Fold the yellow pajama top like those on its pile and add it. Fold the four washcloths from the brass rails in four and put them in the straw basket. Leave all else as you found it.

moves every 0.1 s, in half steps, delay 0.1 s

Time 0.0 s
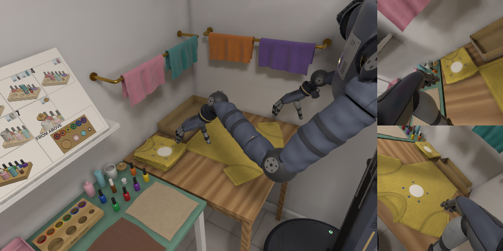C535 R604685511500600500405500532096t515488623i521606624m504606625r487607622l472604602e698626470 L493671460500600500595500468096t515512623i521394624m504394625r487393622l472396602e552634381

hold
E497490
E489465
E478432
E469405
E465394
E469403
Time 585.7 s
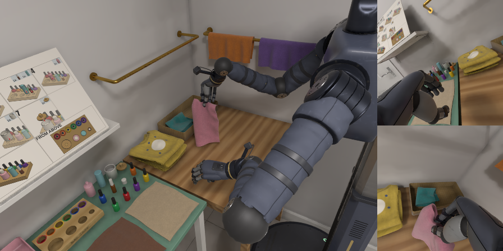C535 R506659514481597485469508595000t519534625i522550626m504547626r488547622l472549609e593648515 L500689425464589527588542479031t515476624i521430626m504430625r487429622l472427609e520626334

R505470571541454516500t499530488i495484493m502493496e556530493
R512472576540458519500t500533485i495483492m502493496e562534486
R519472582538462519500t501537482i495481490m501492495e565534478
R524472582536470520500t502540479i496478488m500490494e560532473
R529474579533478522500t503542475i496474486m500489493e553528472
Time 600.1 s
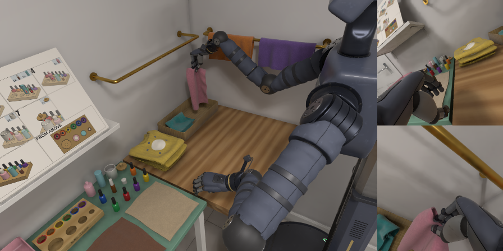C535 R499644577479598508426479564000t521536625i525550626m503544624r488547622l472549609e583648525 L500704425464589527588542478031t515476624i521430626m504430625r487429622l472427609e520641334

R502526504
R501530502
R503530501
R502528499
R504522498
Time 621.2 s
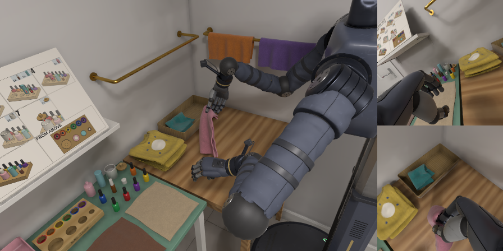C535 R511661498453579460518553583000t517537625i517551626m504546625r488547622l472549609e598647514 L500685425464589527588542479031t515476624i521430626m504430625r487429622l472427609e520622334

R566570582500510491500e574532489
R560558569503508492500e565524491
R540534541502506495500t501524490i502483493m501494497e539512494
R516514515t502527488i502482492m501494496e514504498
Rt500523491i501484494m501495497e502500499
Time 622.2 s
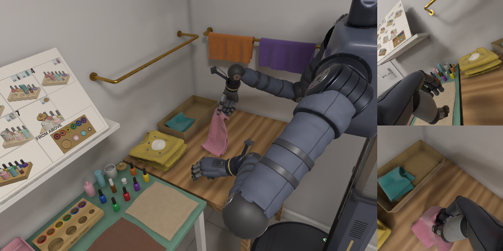C535 R525676516456582464528551581000t518537625i521551626m504546625r488547622l472549609e614654512 L500685425464589527588542478031t515476624i521430626m504430625r487429622l472427609e520622334

hold
hold
hold
hold
Re497508479
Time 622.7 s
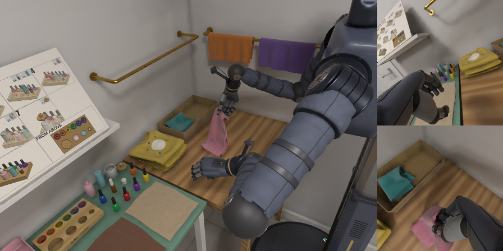C535 R525676516456582464528551581000t518537625i521551626m504546625r488547622l472549609e614654512 L500685425464589527588542478031t515476624i521430626m504430625r487429622l472427609e520622334

Re492518455
Re488520443
Re486518442
Re490512456
hold
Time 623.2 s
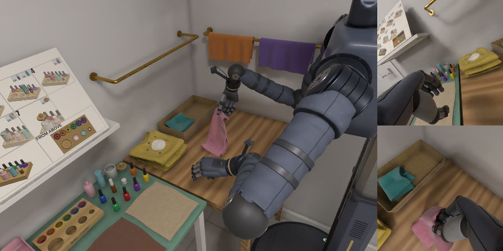C535 R524676516456582463528551581000t518537625i521551626m504546625r488547622l472549609e611658502 L500685425464589527588542478031t515476624i521430626m504430625r487429622l472427609e520622334

hold
R501500502
hold
R503502501
R504506503e505498511
R506510508499502498500e509496518
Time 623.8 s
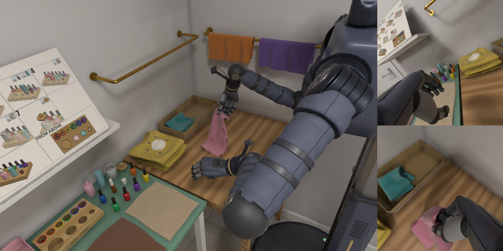C535 R525676516456582464528551581000t518537625i521551626m504546625r488547622l472549609e611658499 L500685425464589527588542478031t515476624i521430626m504430625r487429622l472427609e520622334

R508514512501502497500e510496522
R511518513500502496500e514496524
R511522513500502496500e516492530
R511522515500504496500e515492526
R511522515500504496500
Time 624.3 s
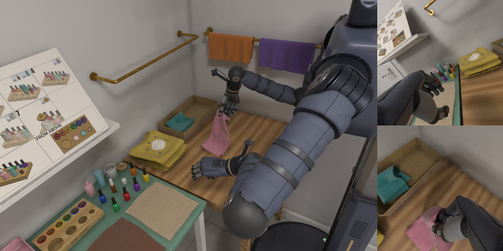C535 R527680519457583464530550581000t518537625i521551626m504546625r488547622l472549609e614657505 L501685425464589527588542478031t515476624i521430626m504430625r487429622l472427609e520622334

R512522516500504496500
R511522515
R511522515500502496500
R511522515502504495500
R510522517502504495500
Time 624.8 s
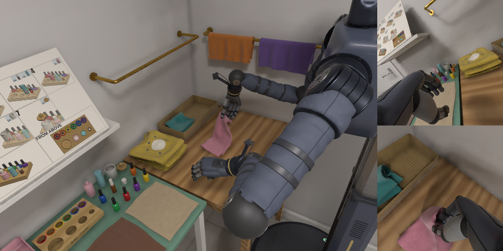C535 R530687523460585466535549580000t518537625i521551626m504546625r488547622l472549609e617657507 L500685425464589527588542478031t515476624i521430626m504430625r487429622l472427609e520622334

R510522517503504496500
R511522515503504496500
R511522515502504495500
R511522515502504495500
R510522515502504495500
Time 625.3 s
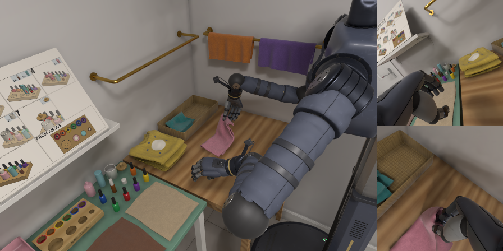C535 R533693527462587469540546579000t518537625i521551626m504546625r488547622l472549609e619657508 L501685425464589527588542478031t515476624i521430626m504430625r487429622l472427609e520622334

R511522515502502495500
R510522515504502494500
R511520515505504496500
R509518514503504496500
R507516510
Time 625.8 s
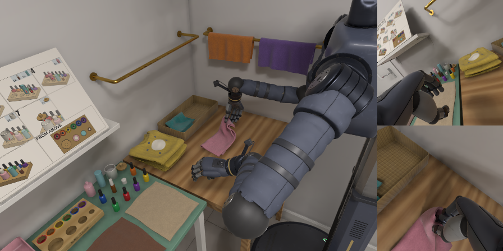C535 R536699532465590472544542579000t518537625i521551626m504546625r488547622l472549609e620657508 L500685425464589527588542478031t515476624i521430626m504430625r487429622l472427609e520622334

R504512509501502497500
hold
R501502502
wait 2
R503502501
R504506505502500499500
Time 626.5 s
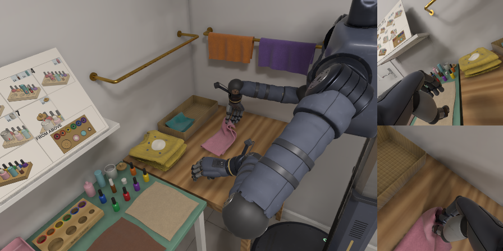C535 R537702533467590473546540579000t518537625i521551626m504546625r488547622l472549609e620657508 L500685425464589527588542478031t515476624i521430626m504430625r487429622l472427609e520622334

R505508511503500496500
R506512513503502496500
R510514515503502496500e503496512
R510516515503500496500
R510514517505500496500
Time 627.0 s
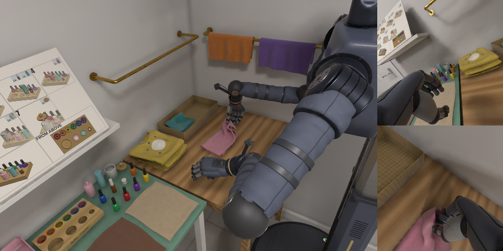C535 R539704536469592475548538579000t518537625i521551626m504546625r488547622l472549609e620656509 L500685425464589527588542478031t515476624i521430626m504430625r487429622l472427609e520622334

R510516517505502496500
R510516517505502496500
R510514515505500496500
R510514515505500496500
R510514517505502497500
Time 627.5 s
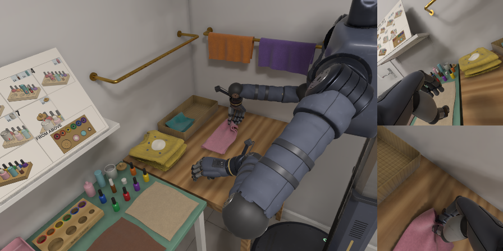C535 R541708541472594479550533580000t518537625i521551626m504546625r488547622l472549609e621656511 L500685425464589527588542478031t515476624i521430626m504430625r487429622l472427609e520622334

R510514517505502497500
R509512514505500497500
R505510511504500498500
R503508507503500496500
hold
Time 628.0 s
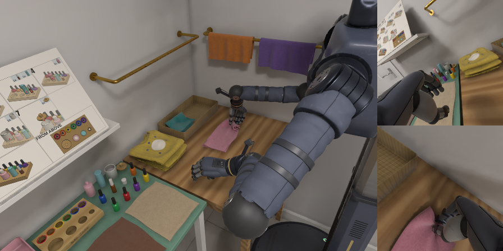C535 R543712544474595483551528581000t518537625i521551626m504546625r488547622l472549609e621656512 L500685425464589527588542478031t515476624i521430626m504430625r487429622l472427609e520622334

R500500500
hold
hold
R499494498
R498488496
R496482491502502499500
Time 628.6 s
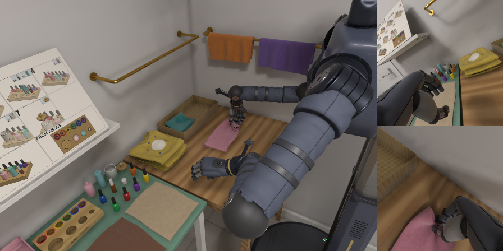C535 R544712545475596484551527582000t518537625i521551626m504546625r488547622l472549609e621656512 L500685425464589527588542478031t515476624i521430626m504430625r487429622l472427609e520622334

R494478487504502498500
R490474485504500498500
R488474484504500498500
R486478480
R485480478503502496500
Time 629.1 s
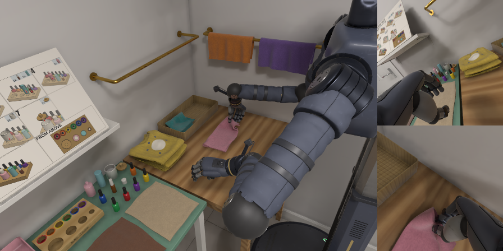C535 R541706541476596487552524582000t518537625i521551626m504546625r488547622l472549609e619656511 L500685425464589527588542478031t515476624i521430626m504430625r487429622l472427609e520622334

R484482476503502496500
R483484475504502498500
R484486472504502498500
R482486471503504496500e479498492
R482488471503504496500
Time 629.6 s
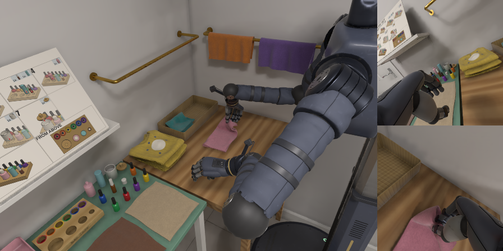C535 R537701535478597490554521582000t518537625i521551626m504546625r488547622l472549609e614656508 L500685425464589527588542479031t515476624i521430626m504430625r487429622l472427609e520622334

R482490471504502498500
R482494471504502498500
R482496471504502498500
R481500469503502496500
R481500469503502496500
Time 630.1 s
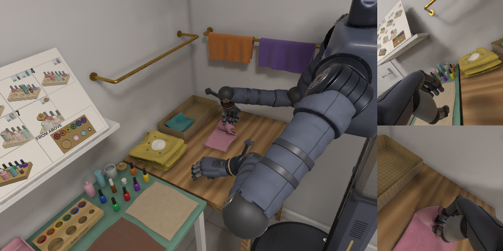C535 R532699527480598494556517581000t518537625i521551626m504546625r488547622l472549609e608656504 L500685425464589527588542479031t515476624i521430626m504430625r487429622l472427609e520622334

R481502469503504496500
R480502467504504498500
R481502469504502498500
R481502469504502498500
R482504471504502498500
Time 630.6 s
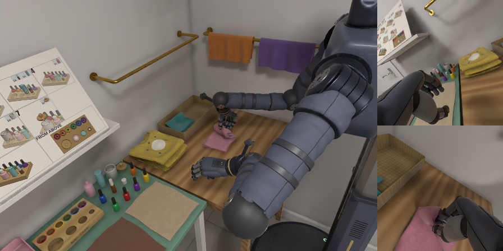C535 R527700519482598497559513580000t518537625i521551626m504547625r488547622l472549609e602655499 L500685425464589527588542479031t515476624i521430626m504430625r487429622l472427609e520622334

R483504473504502498500
R486506476503502496500
R490510478503504496500
R491516480503504496500
R492520484504502498500
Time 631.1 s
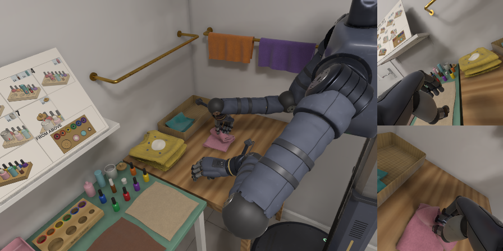C535 R524702513485599500561510579000t518537625i521551626m504547625r488547622l472549609e596654493 L500685425464589527588542479031t515476624i521430626m504430625r487429622l472427609e520622334

R495520489504502498500
R497516493
R498508496
hold
hold
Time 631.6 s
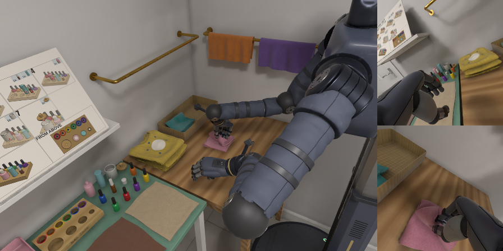C535 R522706510486599502562507578000t518537625i521551626m504547625r488547622l472549609e593654491 L500685425464589527588542478031t515476624i521430626m504430625r487429622l472427609e520622334

R499500498502500499500e496496511
R497502495e491494513
R495504494503500496500e486492509
R494506492505500496500e483490501
R492506488506500495500e479490499
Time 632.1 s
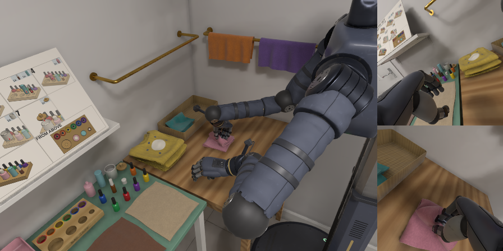C535 R522707509488599504562504578000t518537625i521551626m504547625r488547622l472549609e592653492 L501685425464589527588542478031t515476624i521430626m504430625r487429622l472427609e520622334

R491506486506500495500e479488497
R491506486506500495500e478488495
R492506488506500495500e480486494
R493506490506500495500e480488494
R493506490505500496500e480488494
